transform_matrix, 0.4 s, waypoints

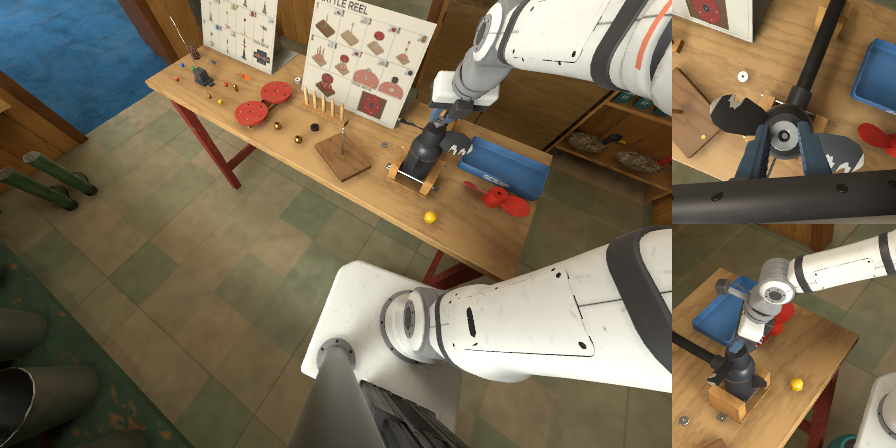R 495 105 234, 41 9 -91, 25 -97 1, 27. Camera -19 172 602, 40 16 -90, 36 -93 0
matrix: 0.879 0.247 0.408 0.495 0.229 -0.969 0.094 0.105 0.418 0.011 -0.908 0.234; gripper: 0.027

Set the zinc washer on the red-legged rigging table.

matrix: 0.863 0.309 0.399 0.436 0.284 -0.951 0.123 0.076 0.418 0.007 -0.908 0.249; gripper: 0.000
